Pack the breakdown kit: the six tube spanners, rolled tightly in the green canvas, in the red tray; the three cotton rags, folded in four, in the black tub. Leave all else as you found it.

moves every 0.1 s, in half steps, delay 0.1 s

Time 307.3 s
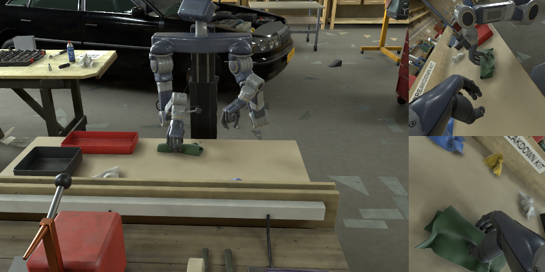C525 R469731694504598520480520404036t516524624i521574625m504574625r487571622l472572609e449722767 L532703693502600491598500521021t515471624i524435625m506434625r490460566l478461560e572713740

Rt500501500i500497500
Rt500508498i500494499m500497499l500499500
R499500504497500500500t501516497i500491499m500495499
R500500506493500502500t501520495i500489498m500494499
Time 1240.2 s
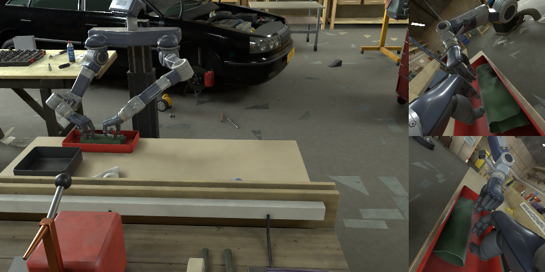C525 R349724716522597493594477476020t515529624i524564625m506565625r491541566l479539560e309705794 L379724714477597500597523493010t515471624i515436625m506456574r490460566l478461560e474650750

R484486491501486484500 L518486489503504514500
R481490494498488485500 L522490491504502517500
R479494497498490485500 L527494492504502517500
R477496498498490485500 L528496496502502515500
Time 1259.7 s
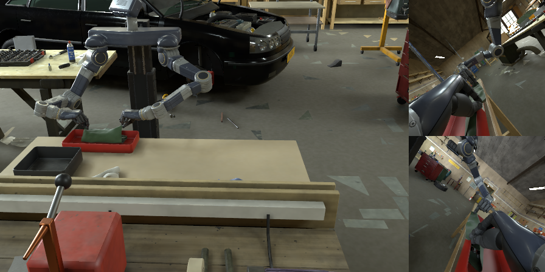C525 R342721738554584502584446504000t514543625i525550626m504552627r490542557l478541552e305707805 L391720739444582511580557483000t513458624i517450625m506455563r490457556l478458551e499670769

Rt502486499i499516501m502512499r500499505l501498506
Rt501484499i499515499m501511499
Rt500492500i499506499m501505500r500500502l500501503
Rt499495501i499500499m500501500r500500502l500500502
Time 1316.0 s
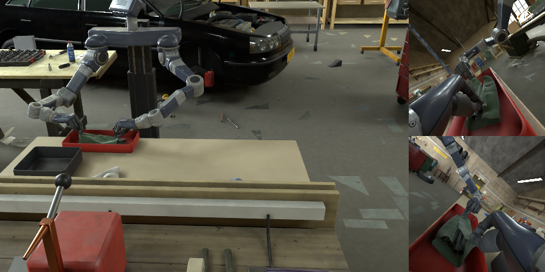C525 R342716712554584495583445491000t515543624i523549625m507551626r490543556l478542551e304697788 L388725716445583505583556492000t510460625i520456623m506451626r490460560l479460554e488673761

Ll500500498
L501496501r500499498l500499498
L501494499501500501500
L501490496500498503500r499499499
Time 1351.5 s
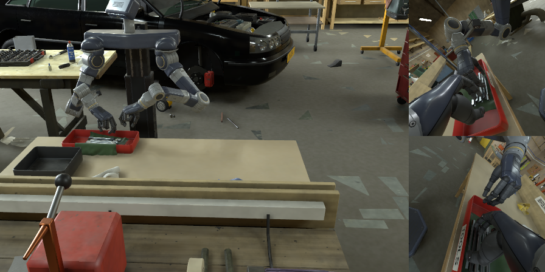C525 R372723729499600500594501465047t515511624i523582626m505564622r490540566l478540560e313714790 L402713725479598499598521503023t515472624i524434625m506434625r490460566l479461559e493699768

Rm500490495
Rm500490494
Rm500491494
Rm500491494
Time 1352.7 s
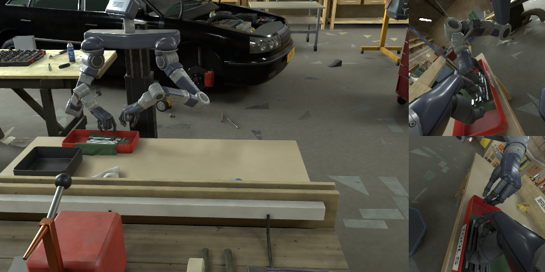C525 R372724729499600500594501465031t515511624i523582626m506532595r490540566l478539560e313714790 L402713725479598499598521503023t515472624i524434625m506434625r490460566l479461559e493699768

Rm500498495
R502500504500498500500m500500496
R502504504500492500500m500500496
R503508506500488500500m500501496
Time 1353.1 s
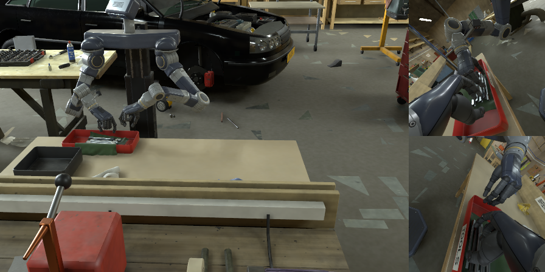C525 R372724730499600500594501467031t515511624i523582626m506531588r490540566l478539560e313714790 L402713725479598499598521503023t515472624i524434625m506434625r490460566l479461559e493699768

R505510507500484497500m500501496
R505512507500484497500m500501497
R503514506500490500500m500501497
R502514504500494500500m500501497
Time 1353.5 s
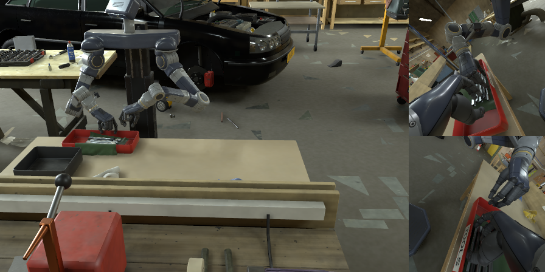C525 R373727731500600500597500477031t515511624i523582626m506532584r490540566l478540560e313714790 L402713725479598499598521503023t515472624i524434625m506434625r490460566l479461559e493699768

R500514503500498500500m500501497
R499516501m500501497
R499516501m500501497
R499514501m500501497
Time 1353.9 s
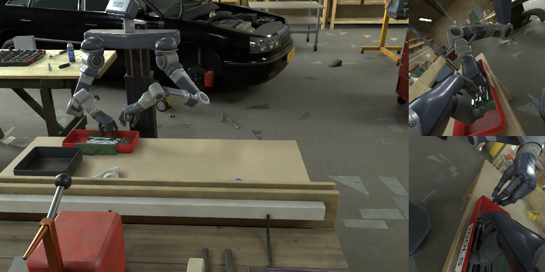C525 R373730731500600500598500478032t515511624i523582626m506533580r490540566l478539560e314715792 L402713725479598499598521503023t515472624i524434625m506434625r490460566l479461559e493699768

R499512499
R500510494
R501504490
R499500486500498500500
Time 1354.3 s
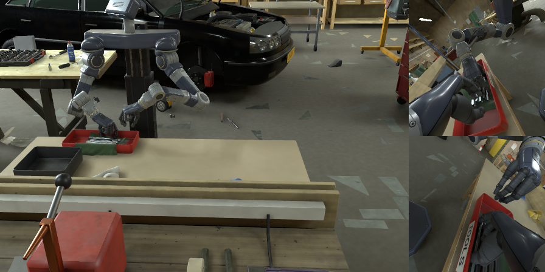C525 R373733729500600500598500478032t515511624i523582626m506534578r490540566l478539560e315715792 L402713725479598499598521503023t515472624i524434625m506434625r490460566l479461559e493699768

R498500485
R499500486
R499500486499498499500
R499500486
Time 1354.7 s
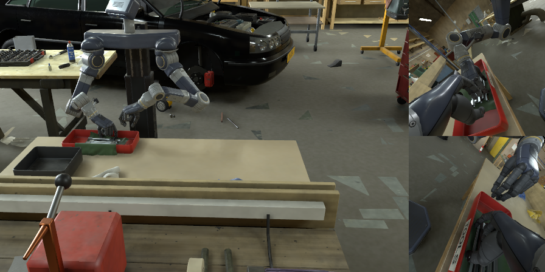C525 R372733726500600500598500479032t516511624i524582626m506534578r490540566l478539560e313714789 L402713726479598499598521503023t515472624i524434625m506434625r490460566l479461559e493699768

R498500487500498500500
R498498490
R498498493499498501500
R500500497
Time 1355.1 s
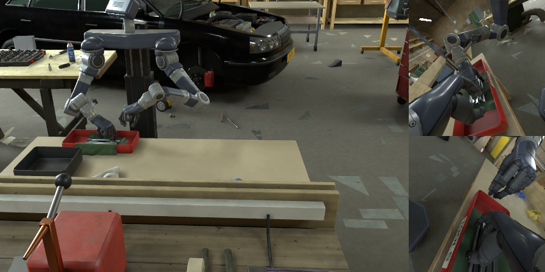C525 R372733723500600500598500481032t516511624i524582626m506534578r490540566l478539560e312712786 L402713725479598499598521503023t515472624i524434625m506434625r490460566l479461559e493699768

hold
hold
hold
R500500497
R500500494
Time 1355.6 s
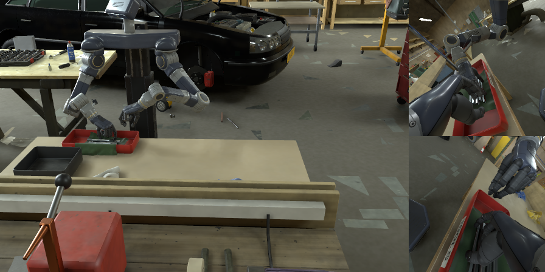C525 R372733723500600500598500481032t516511624i524582626m506534578r490540566l478540560e312712785 L402713726479598499598521503023t515472624i524434625m506434625r490460566l479461559e493699768

R498500490
R500500489
R500500489
R500500489
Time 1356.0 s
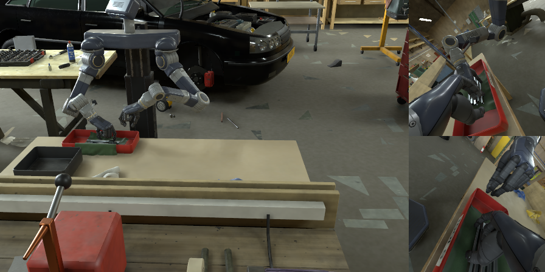C525 R372733720500600500598500481032t516511624i524582626m506534578r490540566l478539560e312711783 L402713725479598499598521503023t515472624i524434625m506434625r490460566l479461559e493699768

R500500489499502499500
R500500489
R500500489
R498498490500500500500
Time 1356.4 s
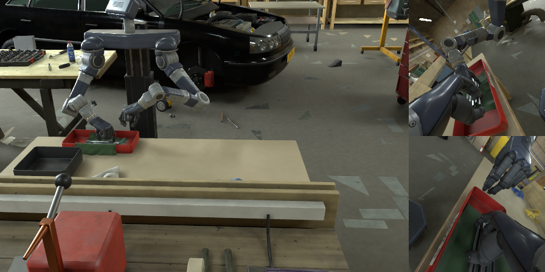C525 R372733717500600500598500480032t516511624i524582626m506534578r490540566l478539560e312710782 L402713726479598499598521503023t515472624i524434625m506434625r490460566l479461559e493699768

R498500493
R498500496
hold
hold
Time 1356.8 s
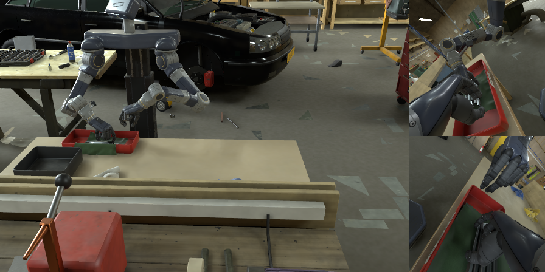C525 R372733716500600500598500480032t516511624i524582626m506534578r490540566l478539560e311710780 L402713726479598499598521503023t515472624i524434625m506434625r490460566l479461559e493699768

hold
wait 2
R500498508t499508500i500492500m500521539 L497502503500500497500t500504500i500496500m500496500
R499494516t499512500i500488500m501536547 L494504503500500494500
R495488520500496500500t499503500i500496500 L490508502500502492500t500504500
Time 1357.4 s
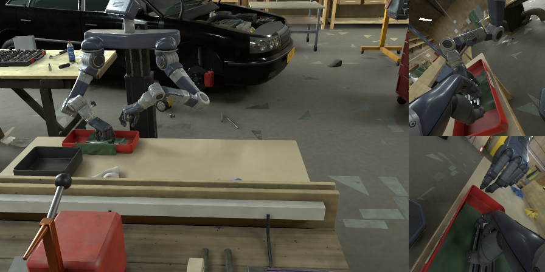C525 R372732717500600500598500480030t515515624i524578626m505541603r490540566l478539560e311710782 L401714726480598499598520503027t515474624i524432625m506432625r490460566l479461559e492699767

R491482519500494500500t500509499i500497499m501516511r500500498l501500499 L489512500500502492500
R488480516500494500500t501519496i499493498m500498500r500500497l501500497e486492498 L489514500500504492500
R485478516501494499500t502527492i499488497m499489496 L489512500500504492500
R482480516500494500500t502519494i499489498m499492497r500500497l500500497 L486512501500504492500
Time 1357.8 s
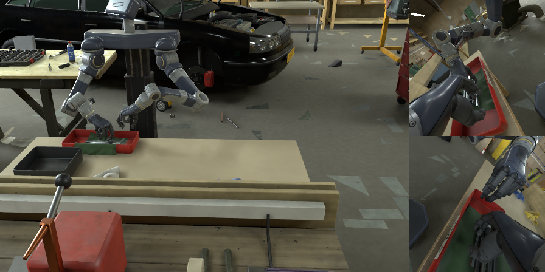C525 R370729721500600500599500484020t516531622i523569624m506563623r490540564l479540558e309710782 L399716725486599500599514500031t515477624i524430625m506430625r490460566l479461559e491697762

R479484514500494500500t499487504i501504502m500509503r500500502l500500502 L487512502500504492500
R476488514r500500502l500500502 L487512502500502494500
R476492514501496501500 L487510502500502494500
R474494514501494501500r500500501l500500501 L489510503500504494500
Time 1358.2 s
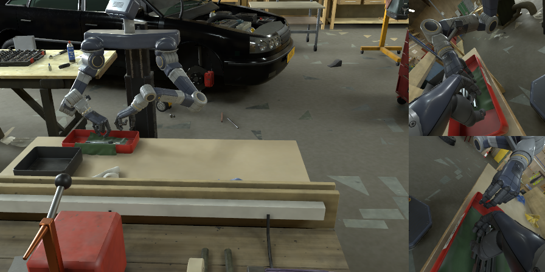C525 R365726723501600500599499487028t515526624i524570625m506569625r491540565l479540558e307709784 L397719725492600500600508498032t515477624i524430625m506430625r490460566l479461559e488696759

R474494514500494500500 L490510502500504494500
R474494514500494500500 L490510502500502494500
R475494512500494500500 L489510503498502496500
R475496512500494500500 L489512503498504496500
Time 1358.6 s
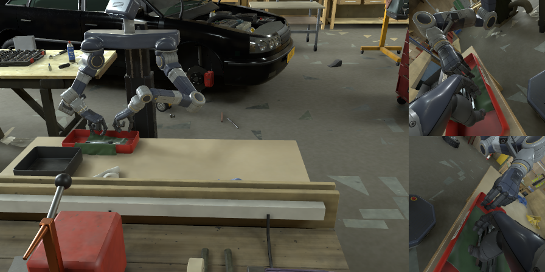C525 R359725726500600500600500492032t515523625i524571626m506570625r491540566l479539559e306709787 L394722725496600500600504496032t515477624i524430625m506430625r490460566l479461559e486695756

R476500514 L489512503500504494500
R476506514 L492514500
R481510512 L492514500
R486508509 L493510502499500499500
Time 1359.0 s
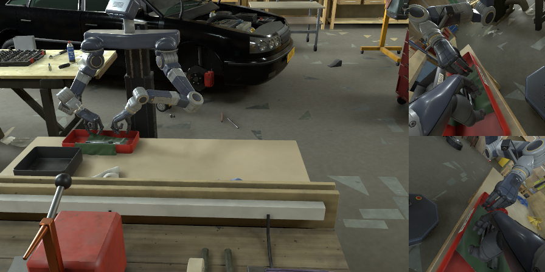C525 R354725728501600500600499494032t515523625i524571626m506570625r491540566l479539559e306710790 L392725725499600500600501494032t515477624i524430625m506430625r490460566l479461559e484695754

R492504506 L497506503
R496502504 L500504503
hold
hold
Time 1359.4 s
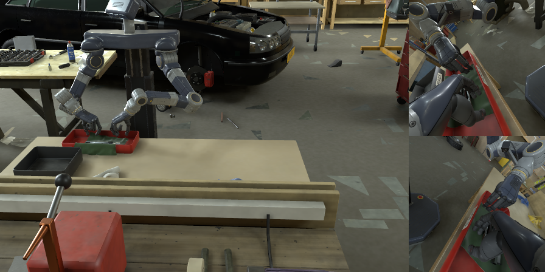C525 R352726729501600500600499494032t515523625i524571626m506570625r491540566l479539559e306711791 L391726725500600500600500494032t515477624i524430625m506430625r490460566l479461559e484695754

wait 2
R501504501 L499504501
R504510501 L499510501
R504516501 L499516501
R504518501 L499518501500498500500
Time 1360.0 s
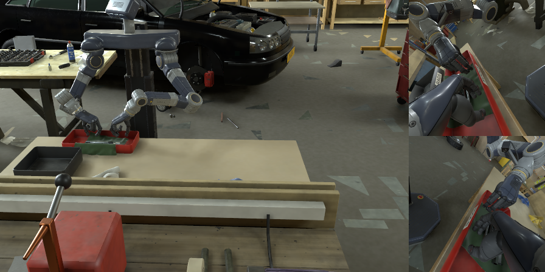C525 R353728729500600500600500494032t515523625i524571626m506570625r491540566l479539559e307711792 L391728725500600500600500494032t515477624i524430625m506430625r490460566l479461559e483696755

R504518501499498501500 L497518503
R504518501 L497518503e500502503
R504514501 L499514501
R504508501 L500508500
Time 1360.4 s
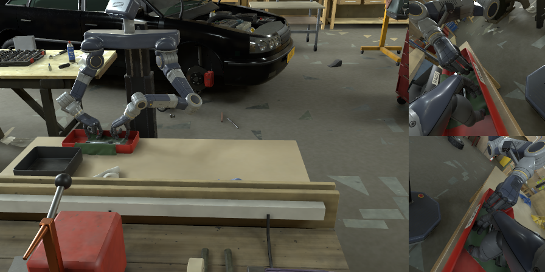C525 R353732729500600500600500495032t515523625i524571626m506570625r491540566l479539559e308713793 L391732726500600500600500494032t515477624i524430625m506430625r490460566l479461559e483697756

hold
R500500503
hold
hold
hold
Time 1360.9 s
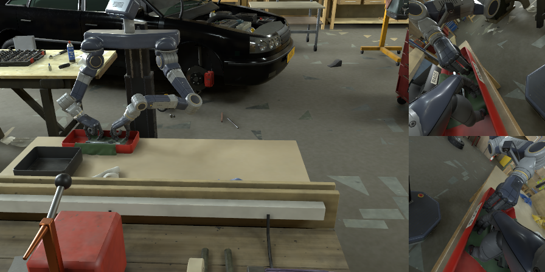C525 R354733729500600500600500495032t515523625i524571626m506570625r491540566l479539559e308713794 L391733725500600500600500494032t515477624i524430625m506430625r490460566l479461559e483697756

hold
hold
L501498501
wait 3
R501500501
R501502501 L499502501
R501504501 L500506503
R500506503 L500508503
L501506501
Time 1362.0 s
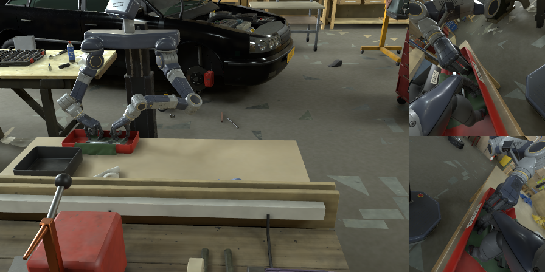C525 R354733729500600499600500495032t515523625i524571626m506570625r491540566l479539559e309713794 L390733725500600500600500495031t515477624i524430625m506430625r490460566l479461559e483697756

Rt500500499
L501506501i500499500
hold
Rt501501500
R500504500501500501500
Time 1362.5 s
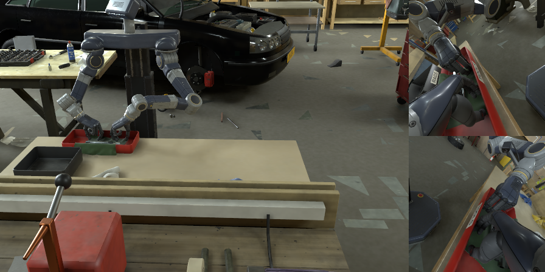C525 R354733729500600499600500495032t514523624i524570625m506570625r491540566l479539559e309713794 L390733725500600500600500494032t515477624i524430625m506430625r490460566l479461559e483698756

hold
Li500499501
Lt500499501
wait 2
Ri500498500m501499500 Lt500497500i500501500m500501500
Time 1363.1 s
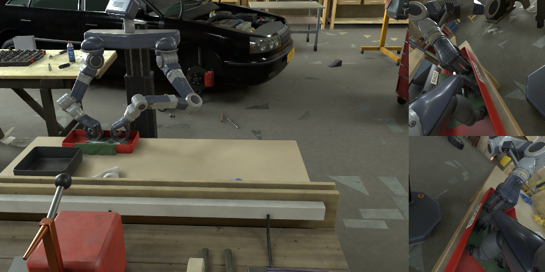C525 R354733729500600500600500495032t515523624i524570625m506570625r491540566l479539559e308713793 L390733725500600500600500495031t515476625i524430626m506430625r490460566l479461559e483698756

R501504501t500504500i500495500m500496500 L499506501t500493500i500506500m500504501
Rm500496500
R504506501i500495500m500495500 L496506502t500493500i500506500m500505500
R504504501t500503500i500495500m500495500 L496506502t500493499i500507499m500506499
R504504501t500504500i500495500m500495500 L496506502t500494500i500507500m500506500
